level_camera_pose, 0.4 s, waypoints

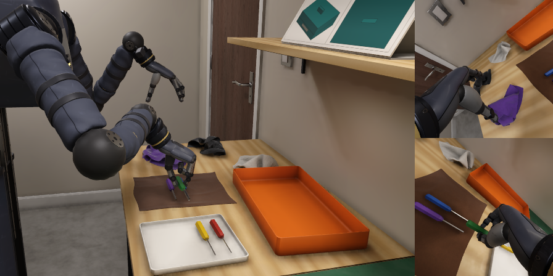R -65 445 1056, 0 100 0, 97 0 25, 5, tips 16 32 124, 16 60 125, 7 45 63, -10 42 56, -22 42 50. L -146 280 1425, 0 100 0, -98 0 -20, 96, tips 15 12 123, 21 -106 124, 4 -106 125, -13 -107 122, -28 -104 102. Base. Camera 520, 1 28 96, 100 -2 0
R484611514500600500597500525005t500500500i500500500m500500500r500500500l500500500 L464570606500600500402500480096t500500500i500500500m500500500r500500500l500500500 B500500500

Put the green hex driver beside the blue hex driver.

R479611540500600500597500524000t501512496i502489497m500500501r500500501
